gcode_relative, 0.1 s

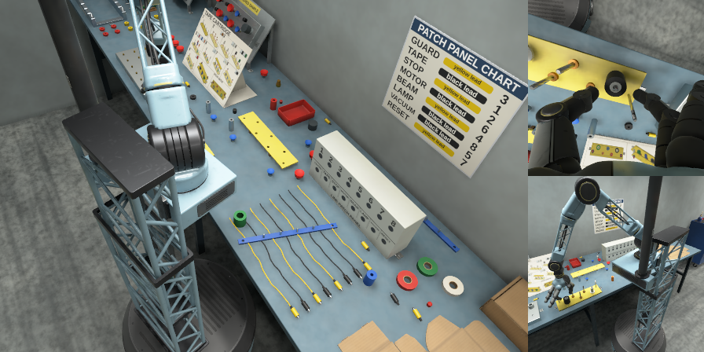R 364 533 107, 0 1 -100, -4 100 1, 59, tips 0 -42 176, 30 124 157, 0 41 178, -30 124 157. Base. Camera -343 -671 1228, 49 43 -76, 71 -70 6

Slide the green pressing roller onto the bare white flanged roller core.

G91 G1 X-0.1 Y0.4 Z1.1 A0.0 B0.0 C0.0 S60.6
